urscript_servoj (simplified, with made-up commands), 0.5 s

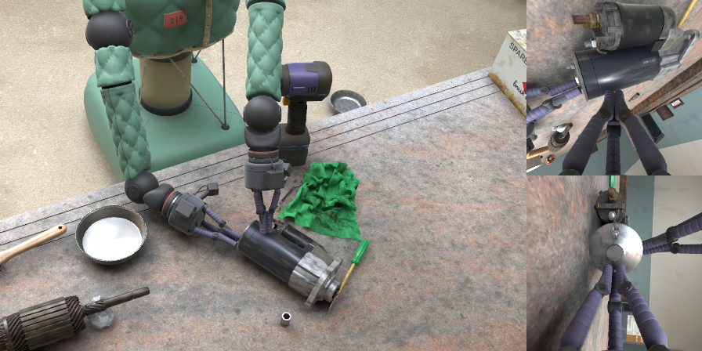R joints 25 93 24 19 104 55 -96, 780 -169 491, 83 55 -9, -23 49 84, 8. L joints -15 99 -2 31 -36 24 4, 815 -118 546, 57 -19 -80, 51 84 16, 2. Torso joints 21. Camera 1490 -629 1648, -54 39 -74, 48 87 11
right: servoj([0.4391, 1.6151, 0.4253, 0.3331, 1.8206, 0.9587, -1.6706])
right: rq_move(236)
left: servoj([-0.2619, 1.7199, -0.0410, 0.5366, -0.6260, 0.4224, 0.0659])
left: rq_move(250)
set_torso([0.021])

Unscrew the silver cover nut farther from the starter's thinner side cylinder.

right: servoj([0.4392, 1.6231, 0.4508, 0.2779, 1.8060, 0.9565, -1.8522])
right: rq_move(198)
left: servoj([-0.2591, 1.7454, -0.0497, 0.5177, -0.6190, 0.4266, 0.0560])
left: rq_move(255)
